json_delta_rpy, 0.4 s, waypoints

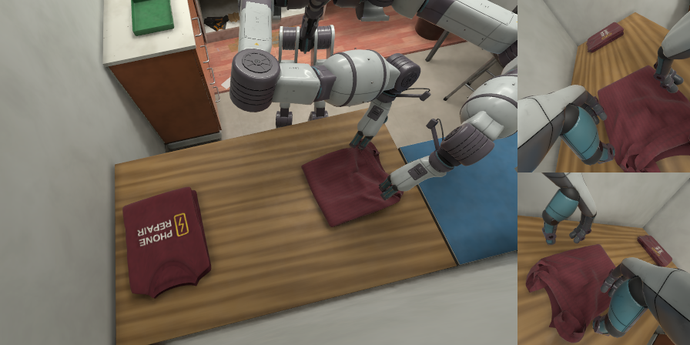R 503 171 952, -14 11 -99, 77 -61 -17, 55, tips 21 21 153, 30 96 155, 6 96 155. L 689 246 951, -9 15 -98, -48 86 17, 55, tips 21 -20 153, 30 -96 155, 6 -96 155. Base. Camera 1017 -164 1801, -40 -6 -92, -3 100 -5

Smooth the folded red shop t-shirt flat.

{"right": {"position": {"x": 4.9, "y": 5.1, "z": -17.8}, "rotation": {"roll": -0.1, "pitch": -1.8, "yaw": -2.8}, "grip": 0.35, "thumb": {"thumb_x": 0.8, "thumb_y": 8.4, "thumb_z": -0.2}, "index": {"index_x": 0.0, "index_y": -7.0, "index_z": -0.2}, "middle": {"middle_x": 0.0, "middle_y": -7.2, "middle_z": -0.2}}, "left": {"position": {"x": -6.5, "y": 6.4, "z": -16.6}, "rotation": {"roll": -1.3, "pitch": 1.1, "yaw": -1.9}, "grip": 0.35, "thumb": {"thumb_x": 0.0, "thumb_y": -8.4, "thumb_z": -0.2}, "index": {"index_x": 0.0, "index_y": 6.8, "index_z": -0.2}, "middle": {"middle_x": 0.0, "middle_y": 6.6, "middle_z": -0.2}}, "base": {"forward": -0.1, "left": 0.0, "turn_left": 0.0}}
